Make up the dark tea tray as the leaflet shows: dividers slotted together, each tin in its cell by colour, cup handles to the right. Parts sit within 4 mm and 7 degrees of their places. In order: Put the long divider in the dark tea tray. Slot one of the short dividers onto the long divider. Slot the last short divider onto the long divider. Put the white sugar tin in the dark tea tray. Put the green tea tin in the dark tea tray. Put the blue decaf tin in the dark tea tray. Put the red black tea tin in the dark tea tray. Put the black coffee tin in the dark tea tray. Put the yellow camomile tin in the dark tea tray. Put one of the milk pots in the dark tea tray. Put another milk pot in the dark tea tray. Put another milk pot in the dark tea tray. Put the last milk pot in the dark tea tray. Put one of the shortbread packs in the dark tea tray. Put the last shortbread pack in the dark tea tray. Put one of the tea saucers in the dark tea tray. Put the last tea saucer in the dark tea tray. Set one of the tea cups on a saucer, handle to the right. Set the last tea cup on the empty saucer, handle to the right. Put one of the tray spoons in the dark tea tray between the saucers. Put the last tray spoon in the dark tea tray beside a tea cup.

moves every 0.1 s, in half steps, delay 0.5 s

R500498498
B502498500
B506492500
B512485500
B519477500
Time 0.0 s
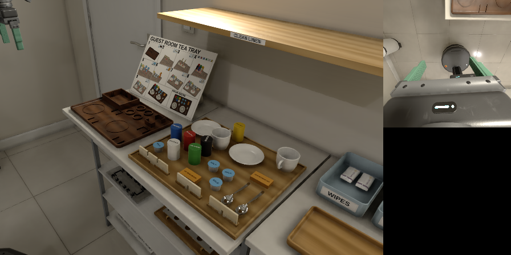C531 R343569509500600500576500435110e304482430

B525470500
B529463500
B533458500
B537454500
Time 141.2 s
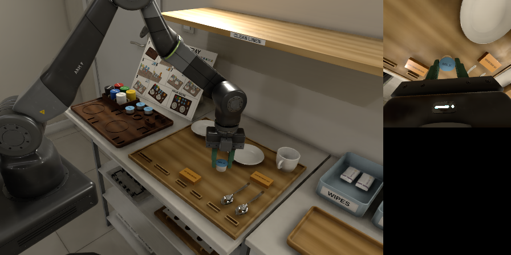C531 R530634426500600500600500497038e467507424

R423494578
R423494578
R425494578
R425494578
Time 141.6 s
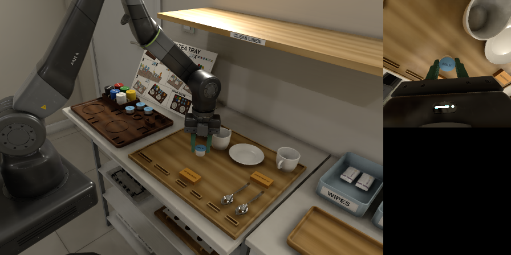C531 R512632445500600500600500497038e457502433

R425494578
R425494578
R425494578
R425494578
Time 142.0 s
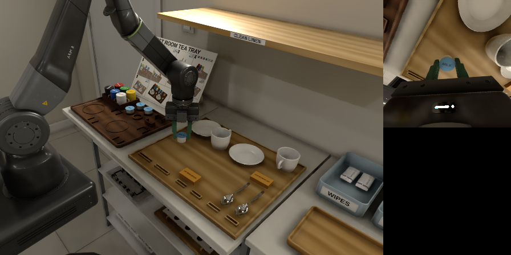C531 R496631463500600500600500497038e446498441

R425494578
R425496578
R425498578
R427504576
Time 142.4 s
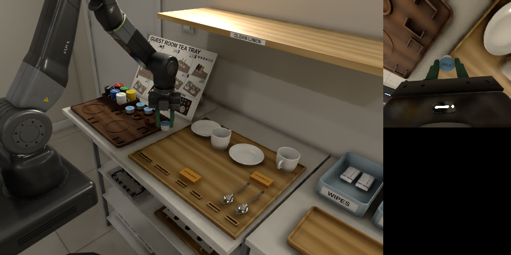C531 R480630480500600500600500497038e436497449

R432512572
R449524553
R468530532
R485520513
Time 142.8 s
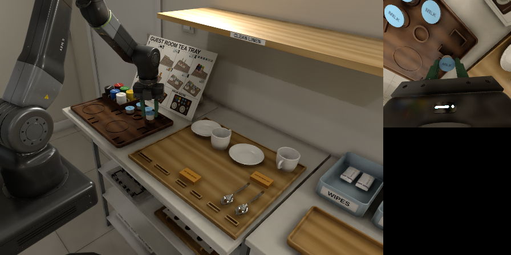C531 R464629498500600500600500497038e426497456

hold
hold
hold
hold
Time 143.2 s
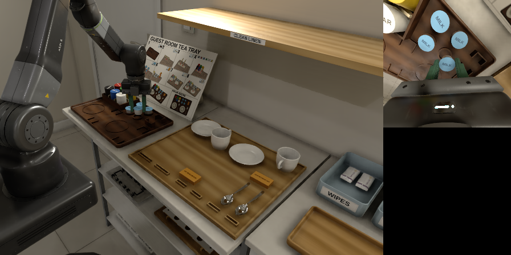C531 R451633511500600500600500497038e418501465

hold
hold
R502498496
hold
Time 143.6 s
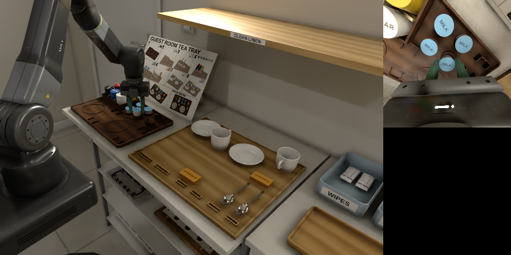C531 R450635513500600500600500497038e418502467

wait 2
R500506498
R502514500
R502518500
R500518498500500500511
R498510496
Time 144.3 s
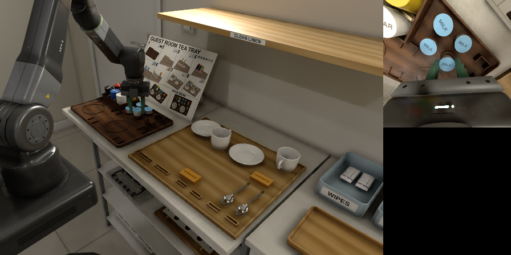C531 R450635512500600500600500497038e418502467

hold
hold
hold
R500500498
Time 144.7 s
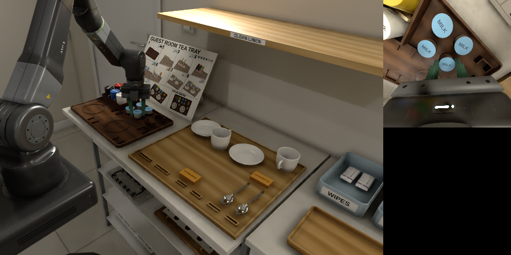C531 R450638513499600500600501497038e419504469

hold
hold
hold
R502472496500496500500
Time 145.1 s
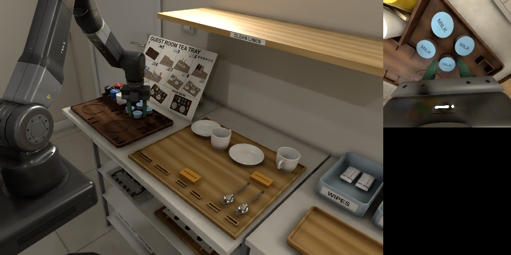C531 R450639512500600500600500497049e419505470

R507450486500494500497
R523452457502486498500
R540468428500478500500
R551484415500476500500
R555496409500478500500
R554500407500480500500
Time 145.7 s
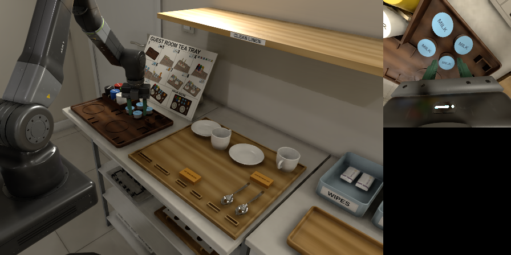C531 R451636512500600500600500499049e419503468

R553502409500480498497
R553502409498478498500
R554502407498478500500
R553502409500480500500
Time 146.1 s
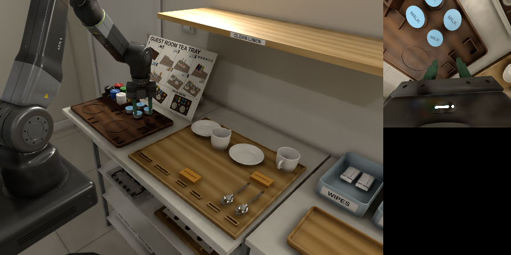C531 R460630497500600501599500515046e422497458

R551504409500480498500
R553504409498478498500
R553502409498478500500
R553502409498480500500
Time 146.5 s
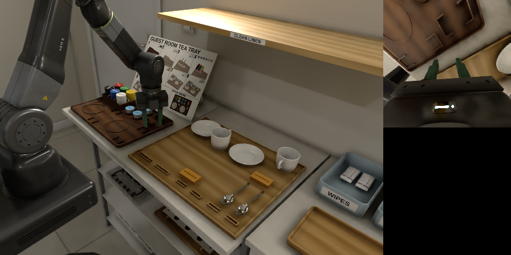C531 R472631477500600500595500530043e429494449

R553504409498480498500
R551504409500478498500
R551502409500478500500
R553502411498480500500
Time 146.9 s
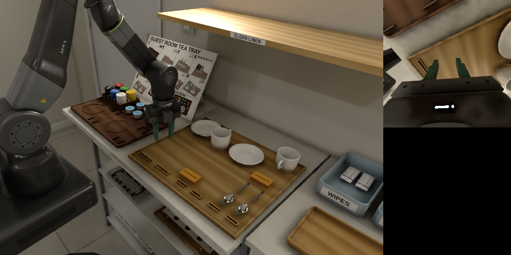C531 R482632460500600501590500543043e438494440

R551504415498480498500
R538504434498480498500
R525502457498482498500
R511500481
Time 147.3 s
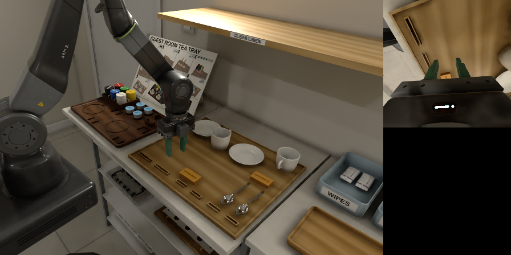C531 R495633437499600501581500559043e446495431

R502500494500498500500
hold
hold
R496498502
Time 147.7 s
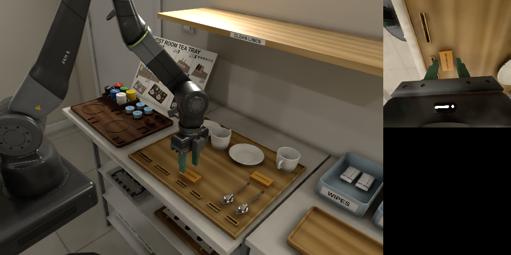C531 R505633421500600500571500570043e454497422

hold
R496498502
R494498504
hold
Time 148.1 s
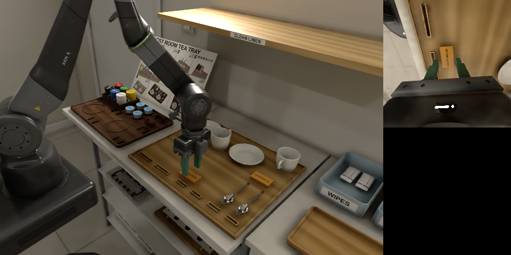C531 R506634419500600500569500572043e455498421

hold
hold
R500516500500498500500
R500532500
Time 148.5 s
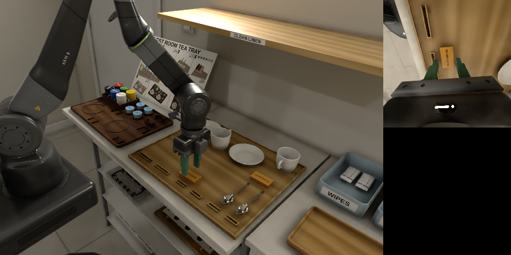C531 R506634420500600500569500572043e455497421

R500534500
R498528500
R498516500
hold
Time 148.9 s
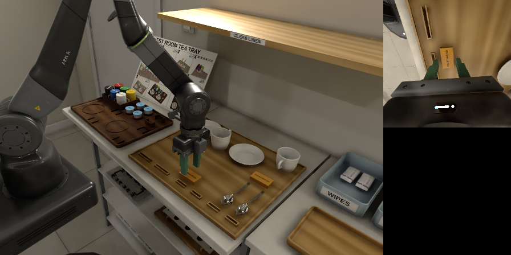C531 R505634420500600500569500572043e455497421

hold
R496498500500500500487
hold
hold
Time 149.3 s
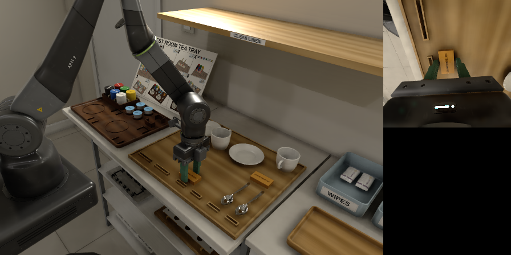C531 R506641420500600500569500573043e460501423

hold
hold
hold
R498498500500500498494
R498496500
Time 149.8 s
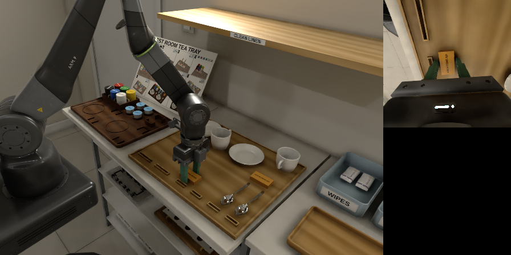C531 R506641420499600500569500573038e461502423

R496484504500508500500
R493470512500516500500
R484472531500526500500
R475480551500534500500
R468488564500538500500
R466490572500538500500
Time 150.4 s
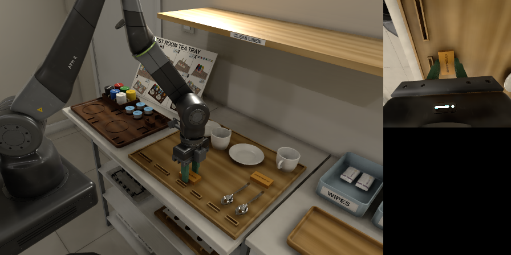C531 R506641420500600500569500573034e460501423

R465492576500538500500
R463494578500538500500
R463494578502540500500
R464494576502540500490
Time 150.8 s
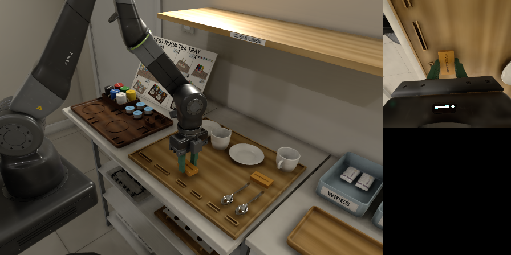C531 R503636427500600500581500559034e455498426

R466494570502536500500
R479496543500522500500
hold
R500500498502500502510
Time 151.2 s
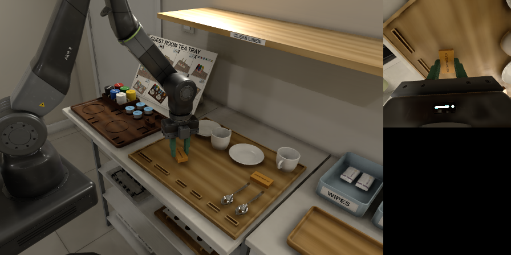C531 R496635443500600499594500533031e448497434

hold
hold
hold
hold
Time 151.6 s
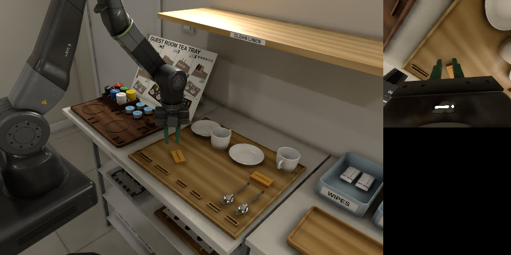C531 R489634457501600500600500510025e443496441

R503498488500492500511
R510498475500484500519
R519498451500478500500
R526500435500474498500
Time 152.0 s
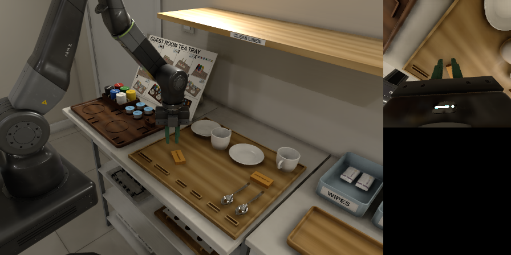C531 R490634457500600500600500509028e443497441

R521500447500478498500
R512498471500484500500
R503498488500490500500
hold
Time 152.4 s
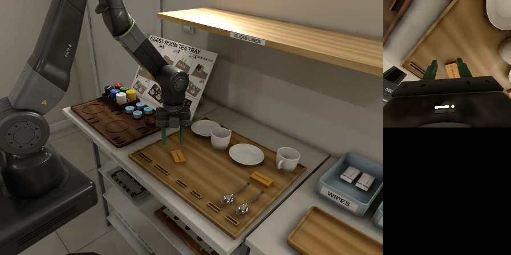C531 R491634455499600500599501515049e444497439

hold
hold
hold
hold
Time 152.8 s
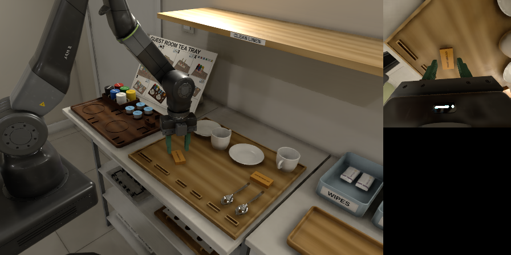C531 R495634444500600500595500530049e448496434

R500498498
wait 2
R498500500
hold
R498502500
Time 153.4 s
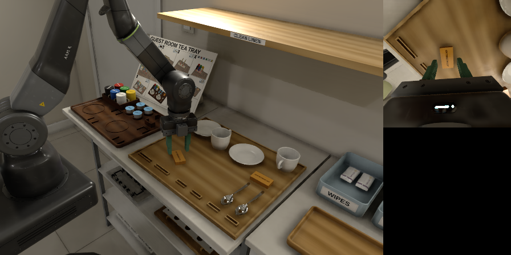C531 R495634444500600500595500532049e448496434

R496514500
R496528500
R496532500
R498528500
R498518500
hold
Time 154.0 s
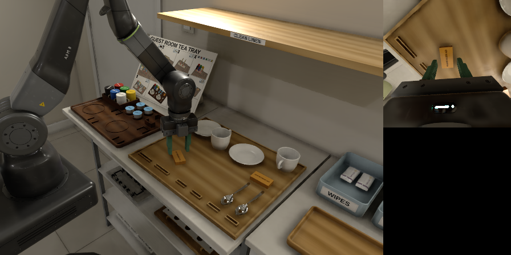C531 R496634444500600500595500532049e448497434

hold
R498498498500500500481
hold
hold
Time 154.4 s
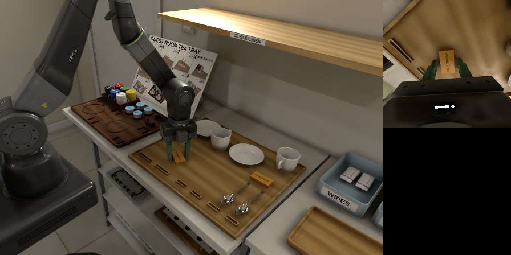C531 R495641444500600500595500532049e452500437

hold
hold
hold
R496486506500508498494
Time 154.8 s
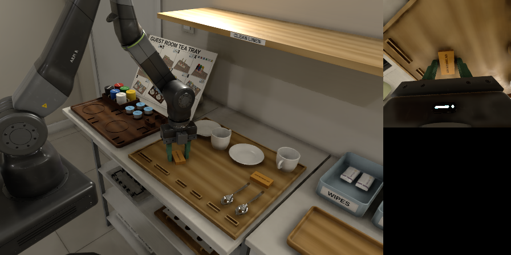C531 R495641444500600500595500532048e453501437

R491476514500516498500
R482476531500526500500
R475482551500534500500
R470484566500536500500
R466486574500536500500
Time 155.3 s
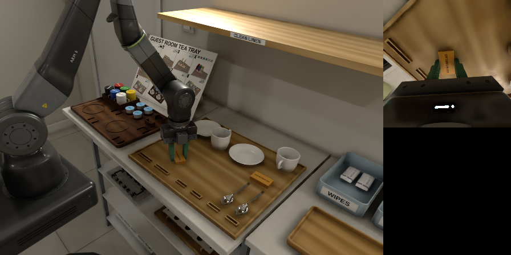C531 R495641444500600500595500531035e453501437

R463488578500538500500
R463490578502538500500
R463490578502538502500
R465490578502536502500
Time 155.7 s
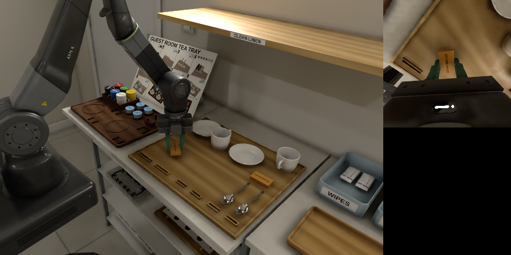C531 R492637452501600500599499510034e447498439

R465490578500536500500
R463490578500538500500
R464492576502538500500
R466496574502538500500
